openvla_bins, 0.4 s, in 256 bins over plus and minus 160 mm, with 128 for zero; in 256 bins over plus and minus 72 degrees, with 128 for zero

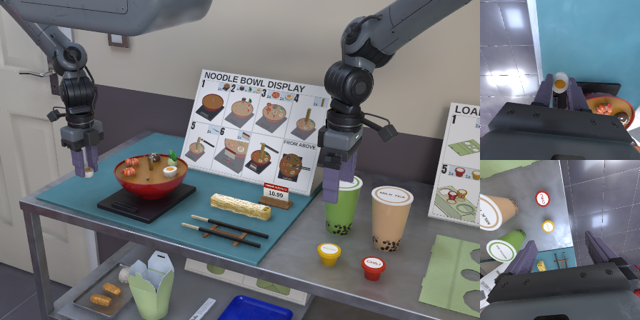R 195 50 1074, -1 91 40, -46 35 -82, 94. L -396 23 1407, -1 91 41, 60 -33 73, 30. Base. Camera 1556, 1 -91 -40

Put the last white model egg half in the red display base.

128 128 128 128 128 128 255 157 106 112 128 195 158 1 128 128 128
